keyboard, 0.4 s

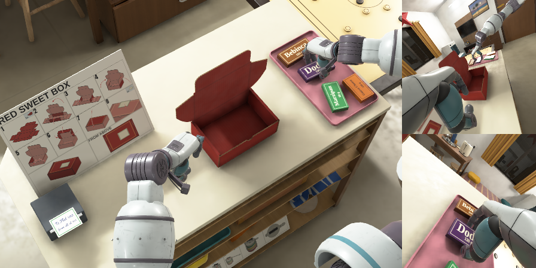R 411 1602 1214, 9 99 6, -50 0 87, 50, tips 21 23 153, 30 93 154, 6 94 154. L -15 1437 753, 16 98 12, -43 18 -88, 16, tips 24 -33 133, 26 -84 136, 9 -54 93. Base. Camera 1627, 1 86 51, 100 -1 0

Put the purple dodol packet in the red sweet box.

R> r16 s2 x15 thumb 0 1 0 L> x1
